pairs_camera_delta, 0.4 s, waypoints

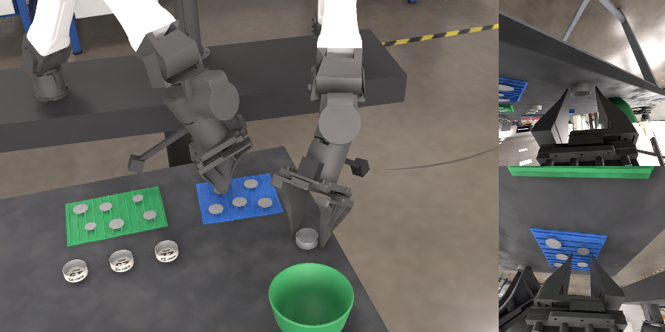R -51 29 1062, 50 65 57, -18 -57 80, 33. L 95 107 959, -34 94 5, 81 32 -50, 48. Camera 675, -4 -80 -59

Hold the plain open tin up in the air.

R: position x=-1 y=+3 z=+3 rotation rx=+0.1 ry=-0.6 rz=+0.9 | L: position x=+0 y=+0 z=+0 rotation rx=-0.1 ry=+0.0 rz=+0.0 grip=+1
